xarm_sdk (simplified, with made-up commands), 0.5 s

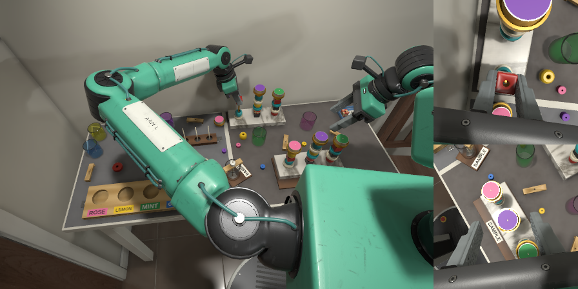R 439 15 270, 6 49 -87, 99 -13 0, 61. L 633 301 127, 8 -36 -93, -98 -22 0, 23. Base. Camera -59 250 788, 57 13 -81, 15 -99 -4
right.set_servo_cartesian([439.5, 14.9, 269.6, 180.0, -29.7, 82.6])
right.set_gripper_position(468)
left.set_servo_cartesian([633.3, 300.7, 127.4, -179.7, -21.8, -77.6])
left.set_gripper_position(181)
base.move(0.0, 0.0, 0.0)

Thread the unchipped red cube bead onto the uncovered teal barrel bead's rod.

right.set_servo_cartesian([439.9, 15.0, 269.4, 180.0, -29.7, 82.6])
left.set_servo_cartesian([633.1, 300.7, 81.4, -179.8, -21.8, -77.5])
left.set_gripper_position(80)
base.move(0.0, -0.1, 0.0)
